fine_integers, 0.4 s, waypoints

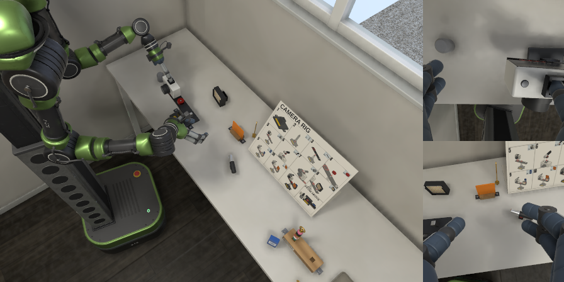R 470 -220 1090, 75 14 -64, 18 -98 0, 69, tips 0 -44 146, 12 42 147, -12 42 147. L 455 212 1009, 18 4 -98, 18 -98 0, 126, tips 0 76 142, 12 -68 147, -12 -68 147. Base. Camera 257 -887 2124, 20 49 -85, 93 -38 0
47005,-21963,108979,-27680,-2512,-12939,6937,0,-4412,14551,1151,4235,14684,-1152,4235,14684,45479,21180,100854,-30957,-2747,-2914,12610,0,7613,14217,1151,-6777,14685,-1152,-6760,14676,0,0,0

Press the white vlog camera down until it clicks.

47197,-21989,108924,-27691,-2505,-12900,6958,0,-4417,14485,1151,4269,14686,-1152,4269,14686,45161,21162,98435,-30080,-2683,-2475,11370,0,6181,14839,1151,-6743,14738,-1151,-6750,14742,0,0,0
